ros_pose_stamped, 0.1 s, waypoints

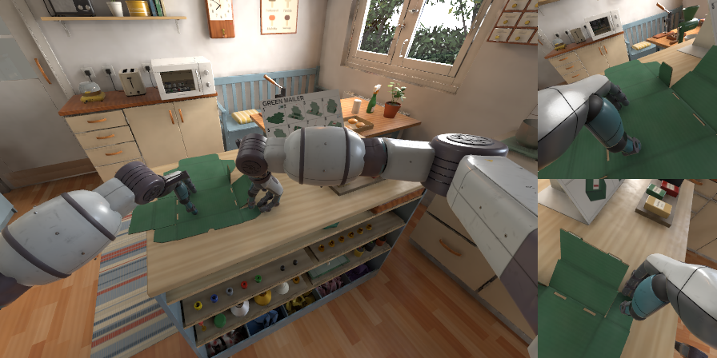R 718 -161 29, 16 40 -90, 8 -92 -39, 17, tips 22 40 153, 30 76 155, 6 79 155. L 822 51 25, 5 -31 -95, -100 -2 -5, 82, tips 22 -7 153, 30 -109 155, 6 -110 154. Base. Head -19 38. Camera 205 -29 550, 75 -26 -61, -33 -95 0
right_pose: {position: {x: 0.7182, y: -0.1606, z: 0.0285}, orientation: {x: -0.975, y: -0.024, z: -0.086, w: 0.201}}
right_gripper: {position: 0.0167}
right_thumb: {thumb_x: 0.0216, thumb_y: 0.0405, thumb_z: 0.1533}
right_index: {index_x: 0.0298, index_y: 0.0762, index_z: 0.1549}
right_middle: {middle_x: 0.0058, middle_y: 0.0789, middle_z: 0.1547}
left_pose: {position: {x: 0.8216, y: 0.0507, z: 0.0254}, orientation: {x: 0.703, y: -0.693, z: 0.131, w: 0.094}}
left_gripper: {position: 0.0824}
left_thumb: {thumb_x: 0.0217, thumb_y: -0.0066, thumb_z: 0.1528}
left_index: {index_x: 0.0298, index_y: -0.1091, index_z: 0.1549}
left_middle: {middle_x: 0.0057, middle_y: -0.1099, middle_z: 0.1535}
base: {forward: 0.0000, left: 0.0000, turn_left: 0.000}
head: {pan: -0.331, tilt: 0.661}

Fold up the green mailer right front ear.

right_pose: {position: {x: 0.7209, y: -0.1550, z: 0.0343}, orientation: {x: -0.974, y: -0.023, z: -0.086, w: 0.207}}
right_gripper: {position: 0.0165}
right_thumb: {thumb_x: 0.0215, thumb_y: 0.0398, thumb_z: 0.1528}
right_index: {index_x: 0.0297, index_y: 0.0754, index_z: 0.1543}
right_middle: {middle_x: 0.0058, middle_y: 0.0775, middle_z: 0.1557}
left_pose: {position: {x: 0.8220, y: 0.0494, z: 0.0113}, orientation: {x: 0.700, y: -0.696, z: 0.133, w: 0.094}}
left_gripper: {position: 0.0815}
left_thumb: {thumb_x: 0.0213, thumb_y: -0.0077, thumb_z: 0.1533}
left_index: {index_x: 0.0297, index_y: -0.1088, index_z: 0.1549}
left_middle: {middle_x: 0.0060, middle_y: -0.1090, middle_z: 0.1546}
base: {forward: 0.0000, left: 0.0001, turn_left: 0.000}
head: {pan: -0.318, tilt: 0.664}
